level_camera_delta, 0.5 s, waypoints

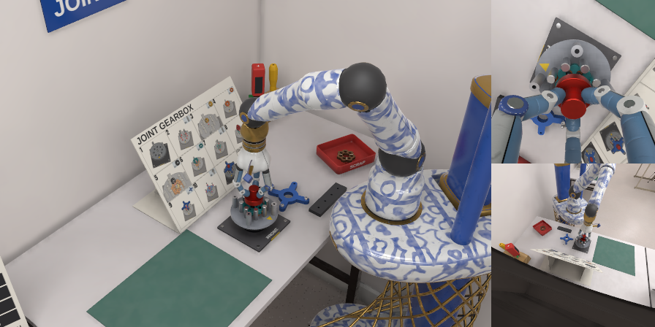R 18 1015 1168, 0 100 1, -76 0 65, 22, tips 0 -19 147, 17 10 146, -16 9 146. Base. Camera 1148, 0 62 78, 100 0 0

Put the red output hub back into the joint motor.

R502512502500500500485t500514494i484490491m515490491 B500500500
